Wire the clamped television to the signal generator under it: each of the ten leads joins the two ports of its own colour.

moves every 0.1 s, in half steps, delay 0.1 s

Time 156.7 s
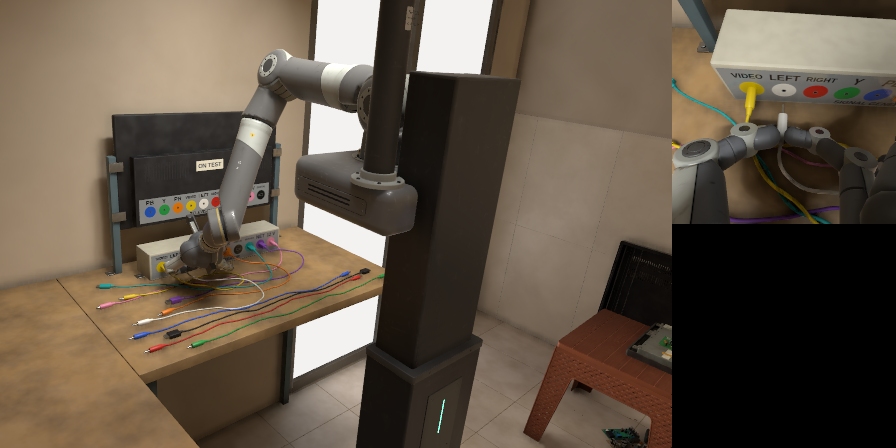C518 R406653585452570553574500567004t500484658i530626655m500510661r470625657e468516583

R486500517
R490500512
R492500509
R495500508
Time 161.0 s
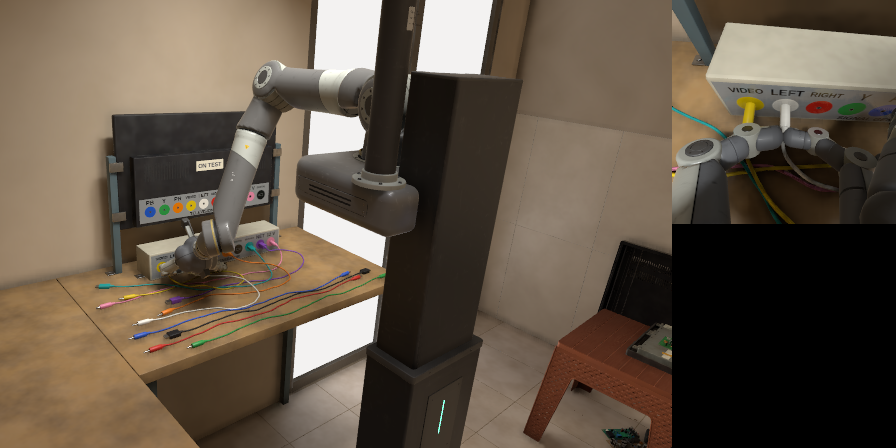C518 R401655589450562560575497566000t500487657i530621660m500509659r470621660e465523581

Rr500498501
Ri500502499r500499500
R493500514t500501500i500505496m500499500r500505496
R503500507t500495501i500508493m500506501r500510492
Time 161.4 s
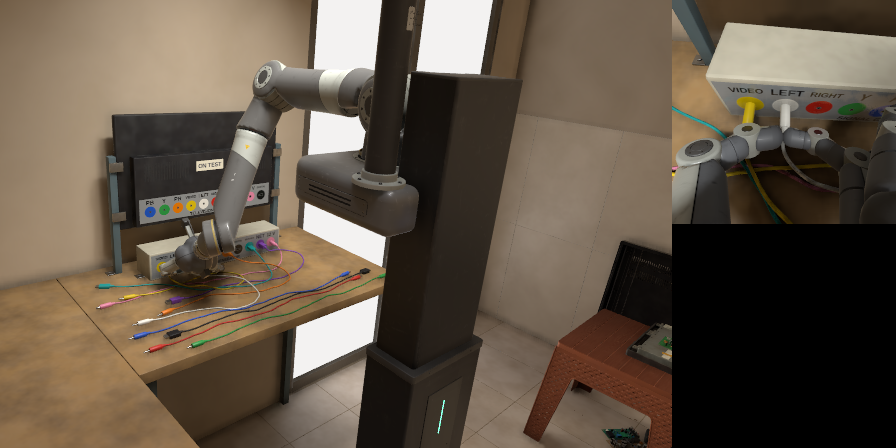C518 R401655589450562560575497566000t500487657i530616664m500508659r470614666e465523581

R502500504t500491501m500512501r500508493
R501500503t500491501i500503497m500512501r500505496
R501490498t500491501i500503497r500504496
R504480493t500492501m500503500
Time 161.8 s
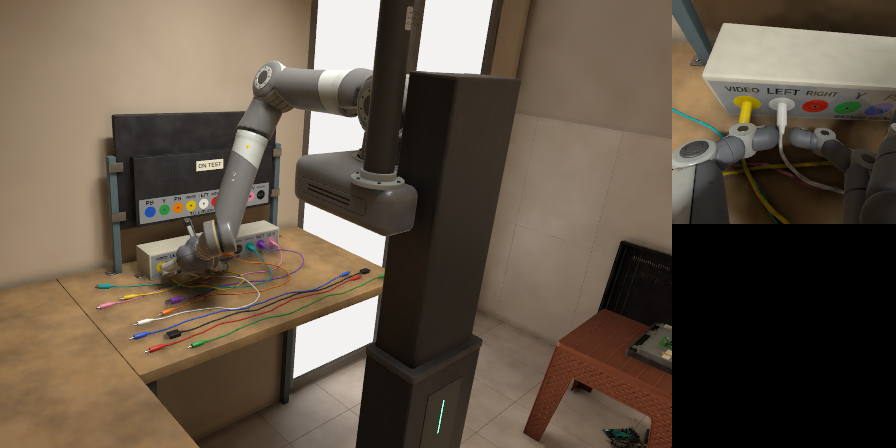C518 R403654590450562561575496566013t500482657i530622659m500518660r470621660e465523581

R508470488t500493501i500504496r500502498
R516462487500504500500t500498500r500501499
R527458489501514498500t500501500
R537458495499524497500t500502500
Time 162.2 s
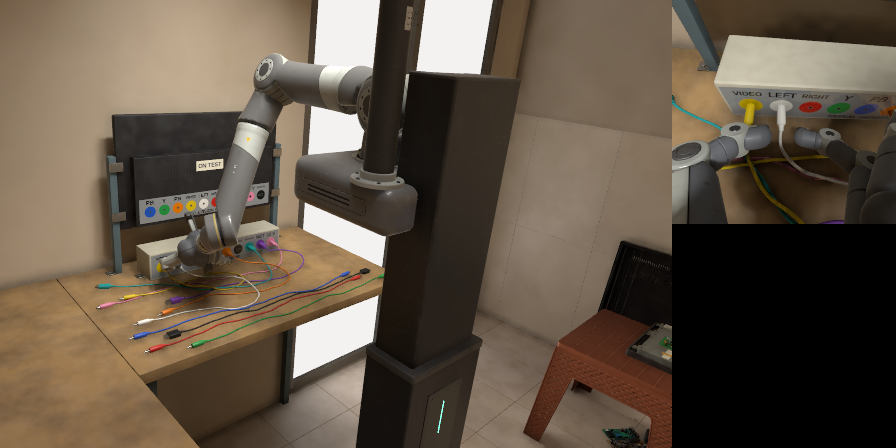C518 R405648587451562561576496565023t500474658i530622659m500521660r470625657e466518582

R548462503499530497500t500502500
R558468509501534496500
R567476515499536494500
R573482519499536494500e515484510
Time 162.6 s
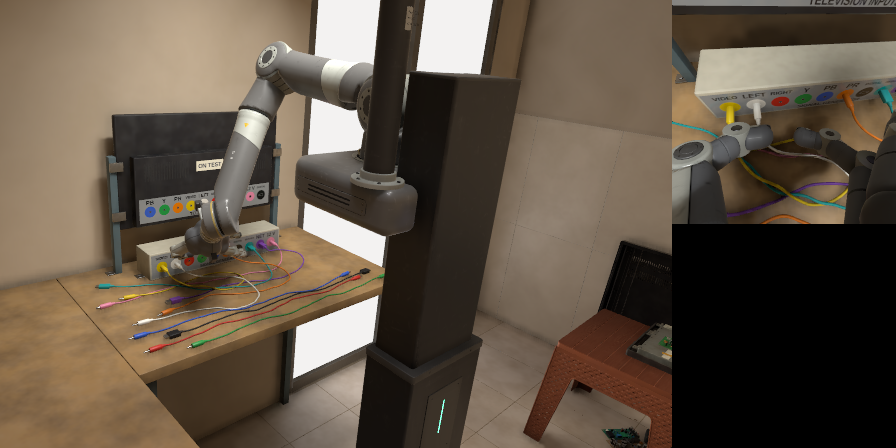C518 R418639588469563571590494544021t500476658i530622659m500521660r470625657e467510582

R581486522499536497500e517490511
R586490522499536497500e515488510
R589494525498536496500e518486512
R592498524498536496500e522488514
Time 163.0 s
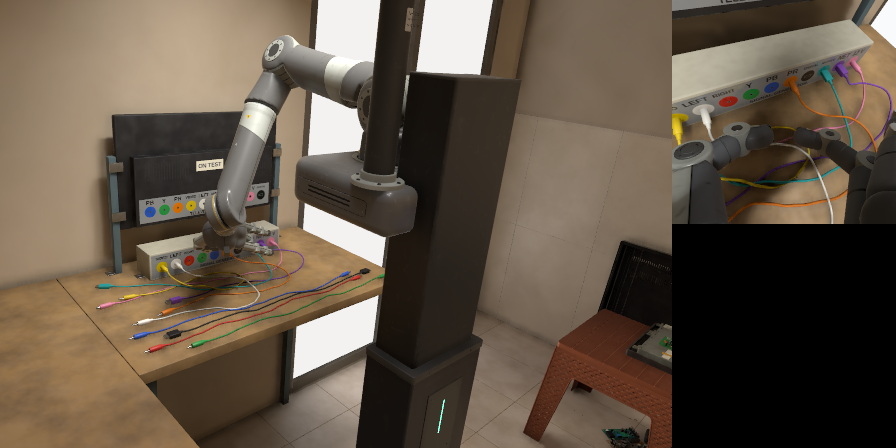C518 R434636592488565575597493522021t500477658i530622659m500521660r470625657e471508584

R596502522498536496500e523492515
R597504520498536496500e525494516
R596506517498536496500e528496519
R596510517498536496500e528502516
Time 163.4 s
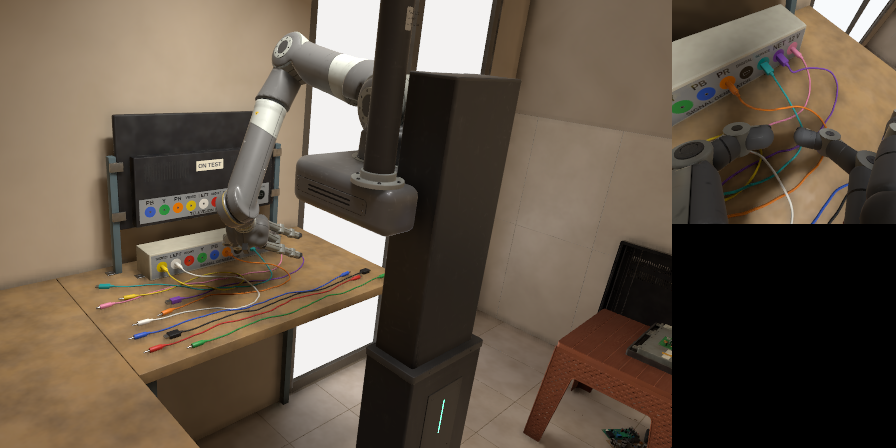C518 R455636597509567574599491495021t500477658i530622659m500521660r470625657e476505588

R594512516498534496500e533502519
R593512515497534498500e539504521
R592514517497536498500e541504522
R590518516497536498500e541506522
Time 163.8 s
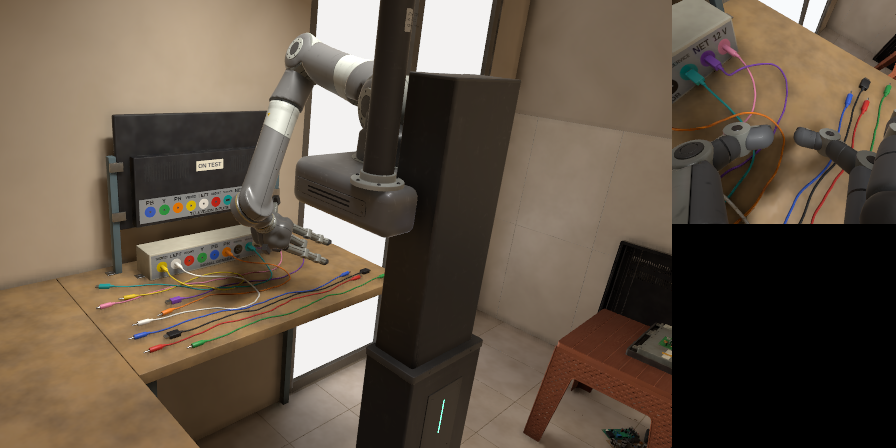C518 R477639600530568567595489469021t500477658i530622659m500521660r470625657e484506593

R581520515497534498500e547512523
R575522513497534498500
R569522514496536499500
R559522515496534499500
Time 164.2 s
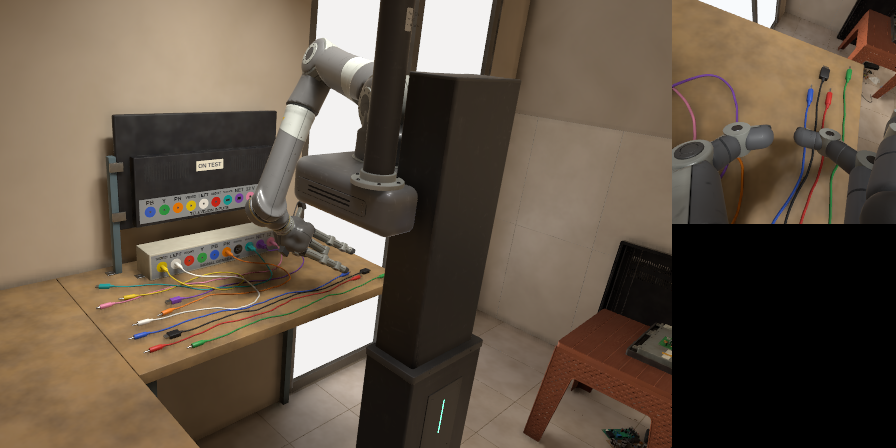C518 R496643603547569555583487445021t500477658i530622659m500521660r470625657e494508597

R551524514496526499500e542518516
R539522513498520499500
R522514510
R506504502500502500500
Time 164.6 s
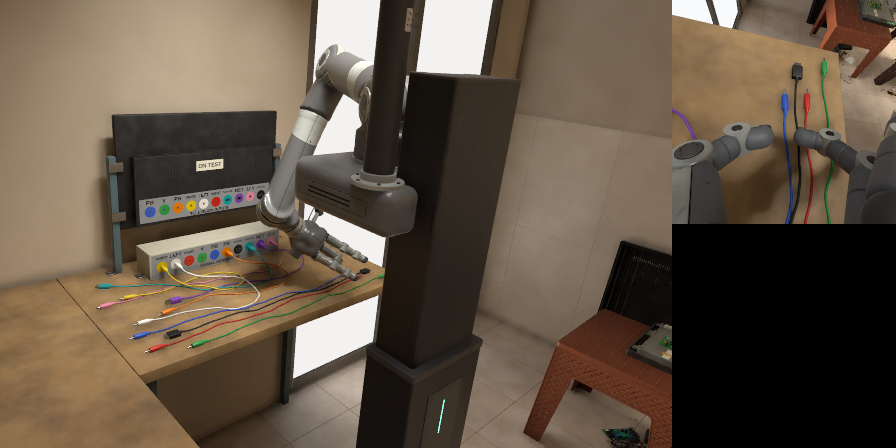C518 R508649606558570542569485429021t500477658i530622659m500521660r470625657e502511601

R500500500
hold
hold
hold
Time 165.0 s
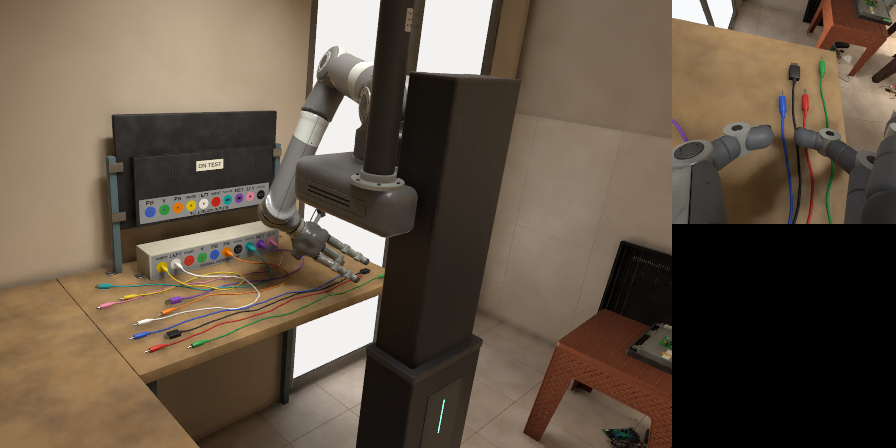C518 R509649607559570541568485429021t500477658i530622659m500521660r470625657e503511601

R518514512
R539530525e536524511
R542536527
R535534523
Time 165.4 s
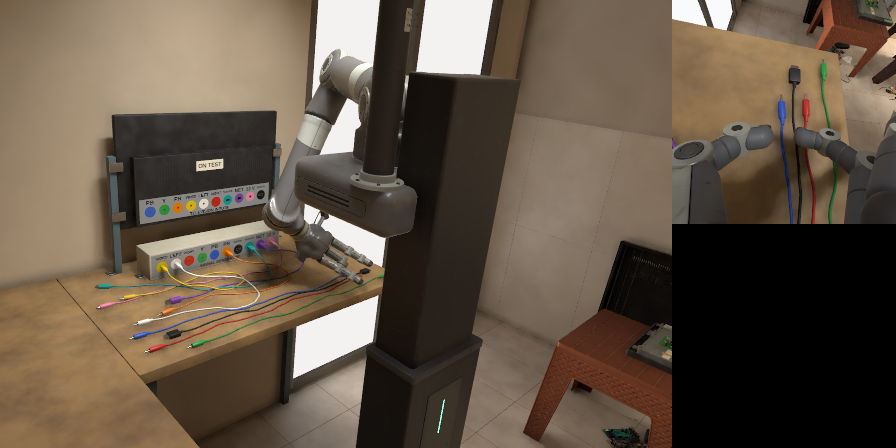C518 R513652609559569542568485429021t500477658i530622659m500521660r470625657e506514602

R523528515
R515522510
R508512505
hold
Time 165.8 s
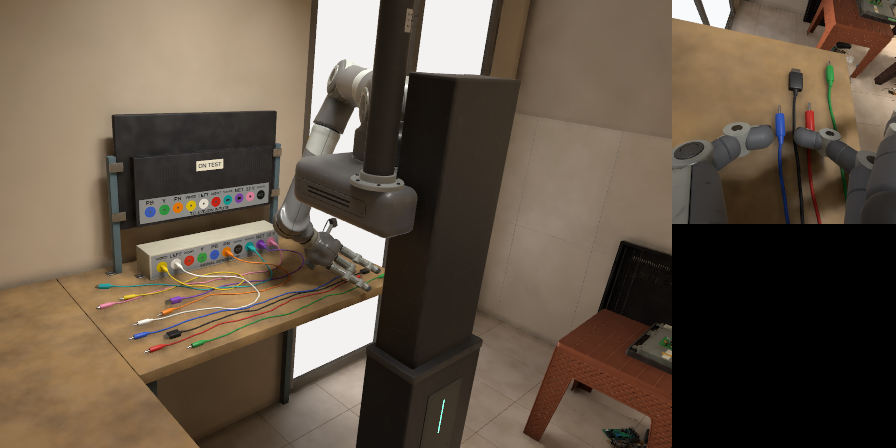C518 R519659613559570542568485429021t500477658i530622659m500521660r470625657e510519603

hold
hold
R500500500
R501506498499498502500t500504500i500503497m500495500
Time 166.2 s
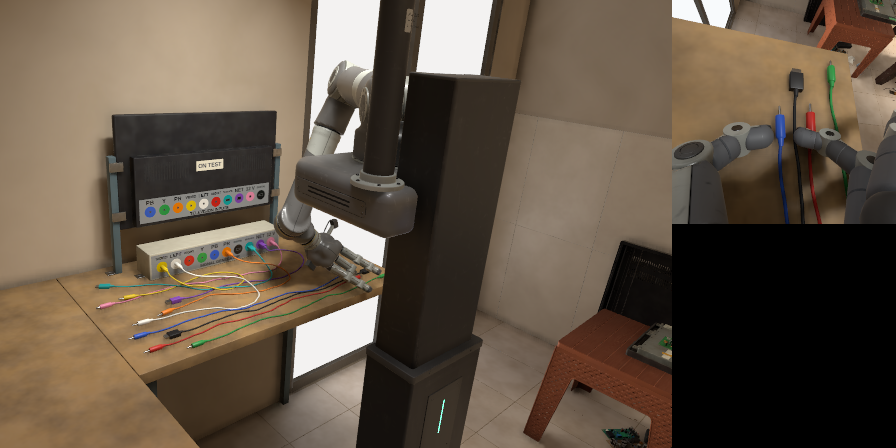C518 R519660614558570542568485429021t500477658i530622659m500521660r470625657e510520603

R501512498499496502500
R501512498500496500500t500504500m500495500
Rt500503501m500495500
Rm500495500
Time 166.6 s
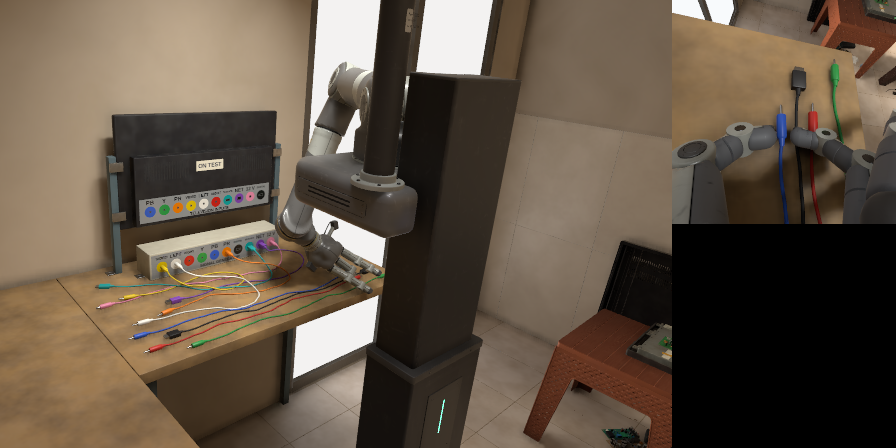C518 R519661614557570543570486430013t500480657i530621660m500516660r470625657e510520603

Rt500503501m500495500
Rt500503501m500495500
Rt500504501m500495500
Rt500501501m500501500
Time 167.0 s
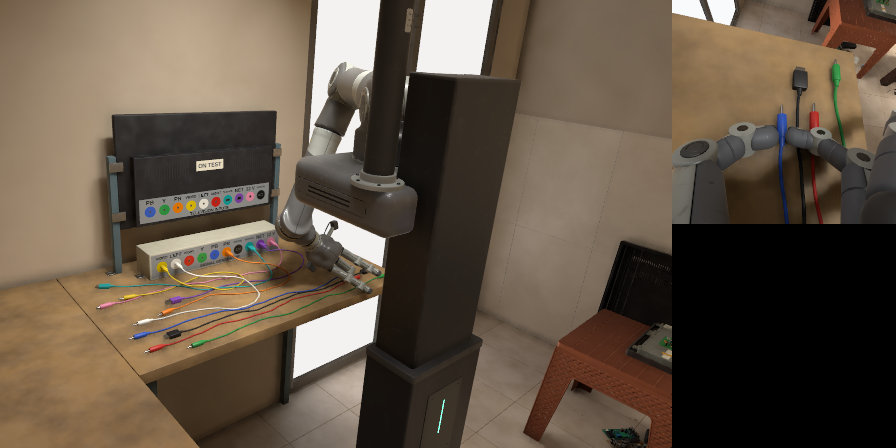C518 R519661614557570543570486430005t500482657i530621660m500511660r470625657e510520603

R503508495t500506496i500502498m500488492r500497503
Rt500514491i500498501m500476482r500493506
Rt500520486i500495504m500467473r500493506
Rt500520487i500493505m500468474r500492506
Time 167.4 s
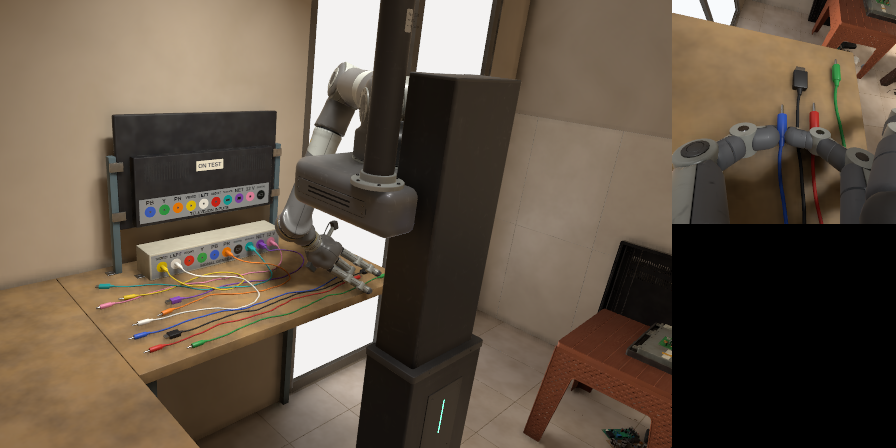C518 R519661614557570543570486430005t500483657i530619662m500511660r470622659e510520603

Rt500521487i500495504m500467474r500492506
Rt500521486i500497502r500492506
Ri500508494r500511490
Ri500509493r500517484
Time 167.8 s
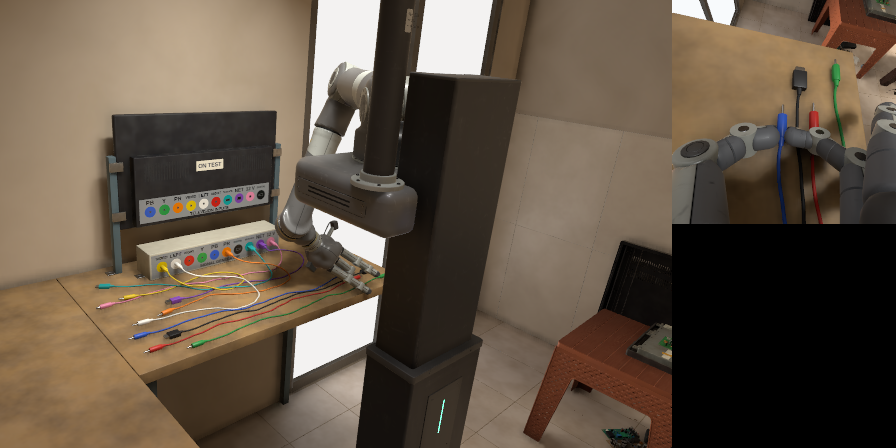C518 R519661614557570543570486430004t500483658i530609669m500510660r470616664e510520603

Ri500512490r500517484
Ri500511490r500507494
Rr500497503
Rr500493507
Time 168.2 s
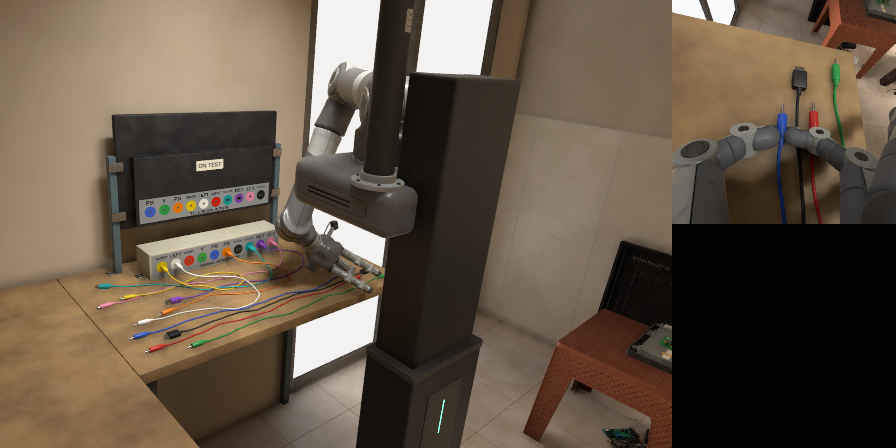C518 R519661614557570543570486430004t500483657i530621660m500510660r470632649e510520603

hold
hold
hold
hold
R496492495498498499500
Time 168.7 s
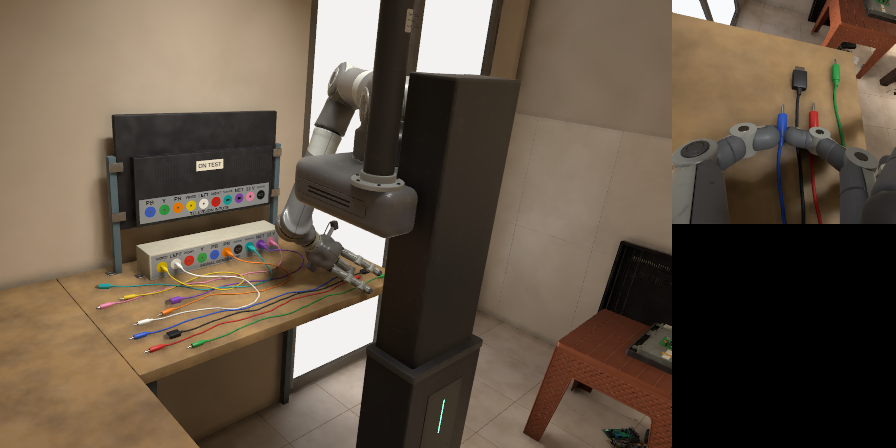C518 R519661614557570543570486430004t500483657i530626655m500510660r470626656e510520603

R487476494500492500500e500478500
R478468497502482501500e498474499
R472472496502472501500
R464476493502466501500
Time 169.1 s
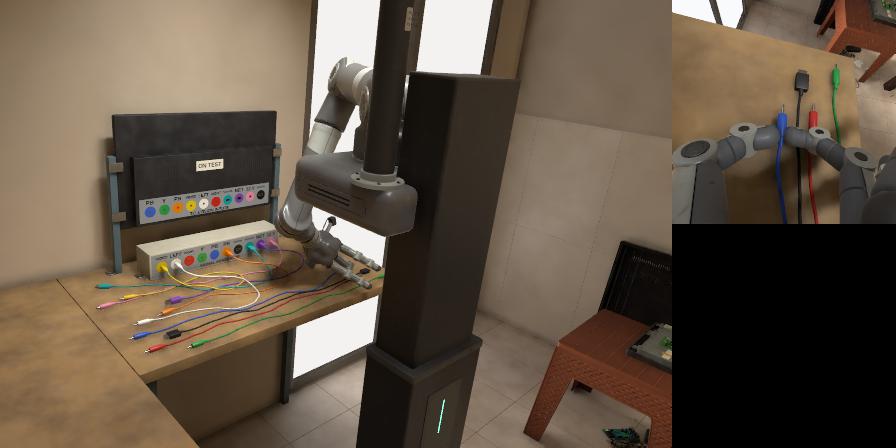C518 R516657613553570547575486435004t500483658i530626655m500510661r470626656e510517603

R457476496503466502500
R451478494502466504500e486484496
R447478494501466503500e484484495
R439480494501466503500e478484493
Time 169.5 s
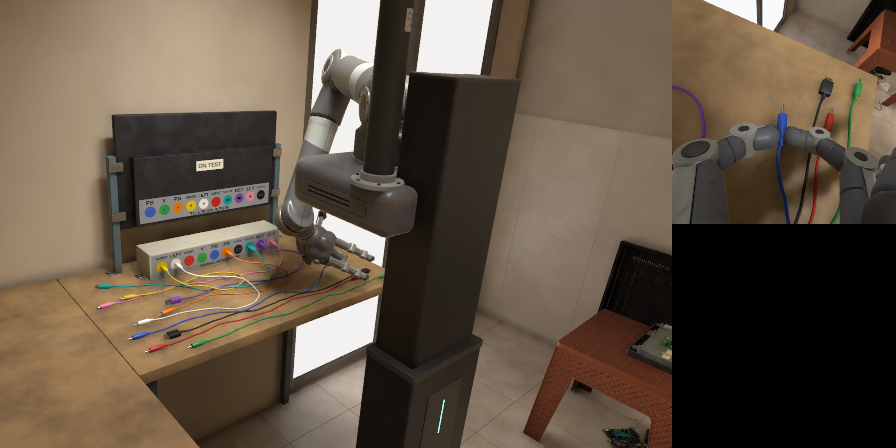C518 R506651612538570560590489457004t500483658i530626655m500510661r470626656e506512602

R436482492502466504500e478488493
R433482490502466504500e483492494
R429482492501466503500
R426484492501466503500
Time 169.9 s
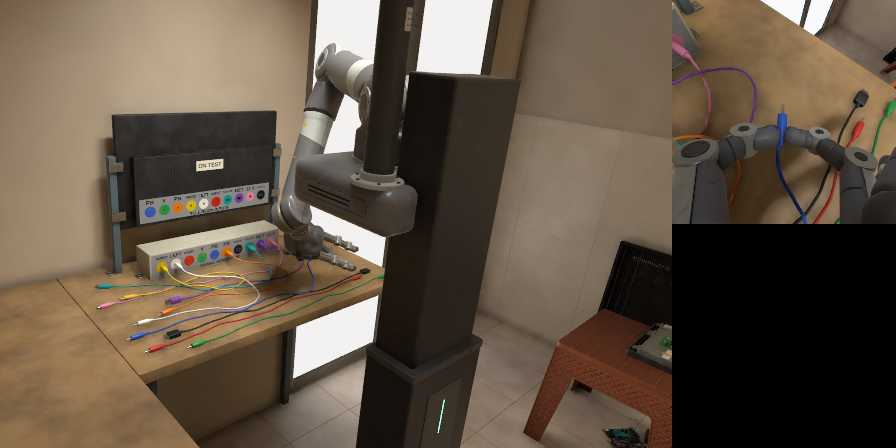C518 R492647610519571568598491482004t500483658i530626655m500510661r470626656e501509600

R424488491501466503500
R424492489499466504500
R421492489499468504500e489496495
R418494490499466504500e486498493
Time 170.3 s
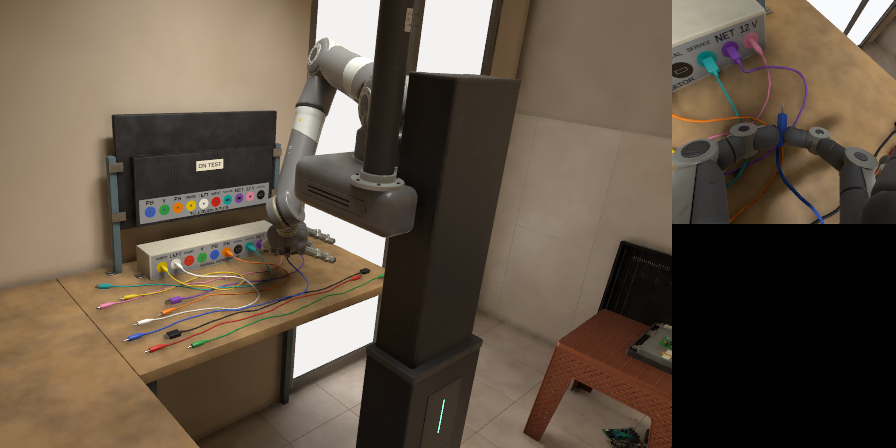C518 R474644608499571571599493508004t500483658i530626655m500510661r470626656e496507598

R418500490499466504500e481496492
R421504489499466504500
R421508489498466503500
R424512491498466503500
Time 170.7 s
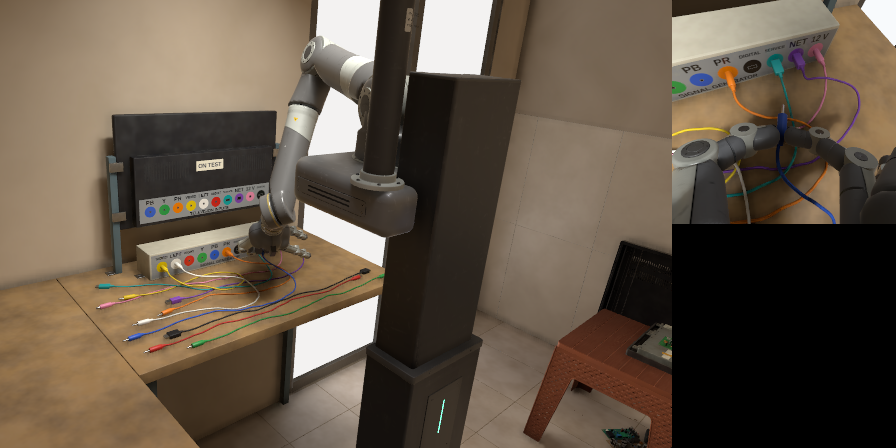C518 R455644606479570568594496534004t500483658i530626655m500510661r470626656e492506596

R425516494497466505500
R432522498497466505500
R438528503498466503500
R450530510498476503500
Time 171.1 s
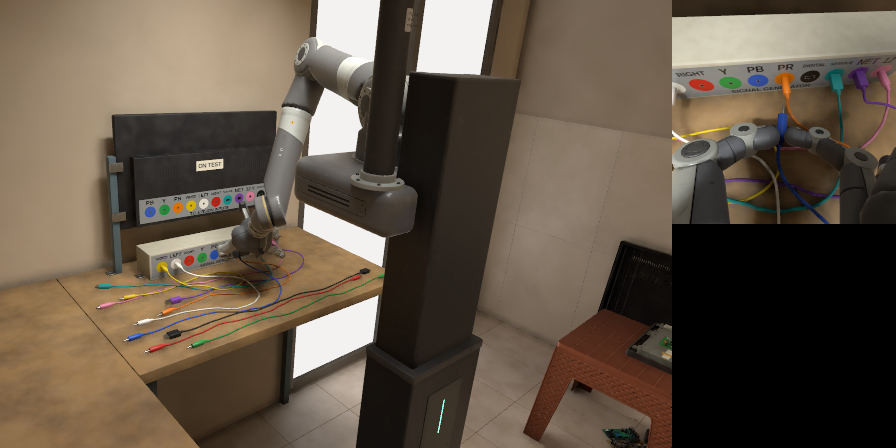C518 R438647604461570559582499557004t500483658i530626655m500510661r470626656e488508595

R463528516497486501500
R481516511
R495504504499498502500
hold
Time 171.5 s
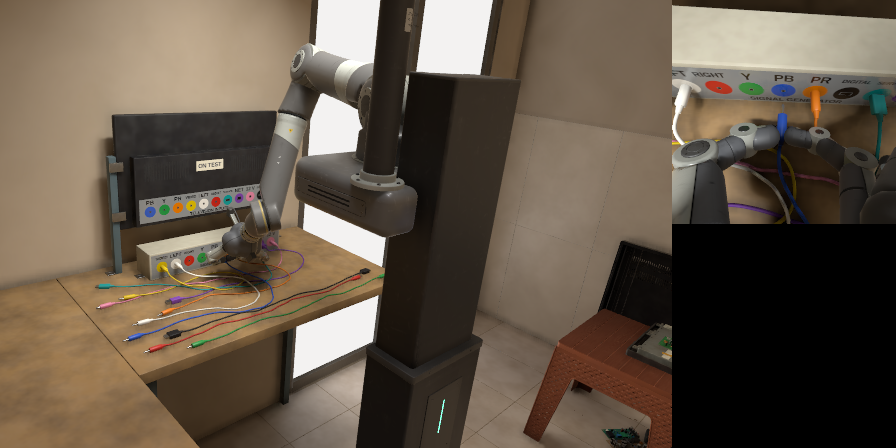C518 R429653607453571553574500567004t500483658i530626655m500510661r470626656e486511594

hold
R493500507500498500500
R487500516501496498500
R487500516
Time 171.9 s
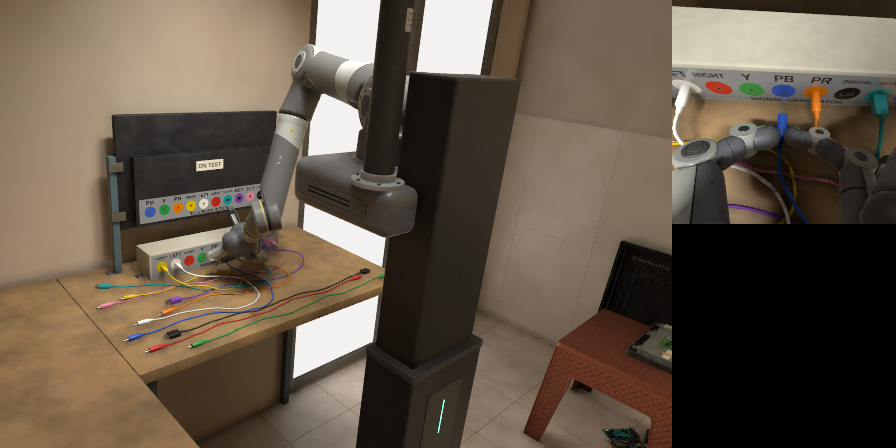C518 R429653607452571552574500567004t500483658i530626655m500510661r470626656e487511595

R490500512500498500500
R492500509
R495500508
R493500507
